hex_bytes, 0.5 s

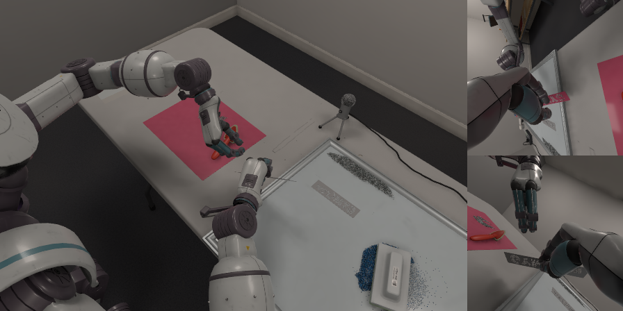R 66 844 617, 34 76 55, 22 -63 74, 0, tips 21 47 153, 31 62 154, 6 64 154. L -8 807 702, 69 73 1, 13 -14 98, 12, tips 21 -42 153, 30 -74 154, 6 -74 154. Camera 967, -2 77 64, 100 2 0

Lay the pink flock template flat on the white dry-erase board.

3D44FE7F874D86EC2FFF88008008008008008008008008005EB593B2495C7359FAE58800800800800800800800800800
